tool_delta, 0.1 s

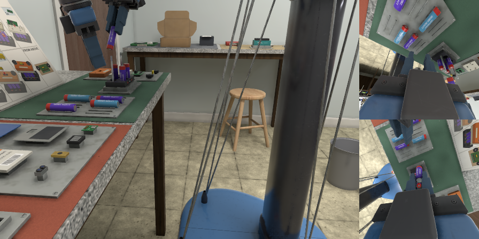R -186 23 811, -19 89 -41, -95 -6 30, 17. L -201 93 669, 20 96 18, -42 -8 91, 28. Base. Camera 1001, 0 35 94, 100 0 0

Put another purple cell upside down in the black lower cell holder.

R489509492505478491495 L502493513506508521500
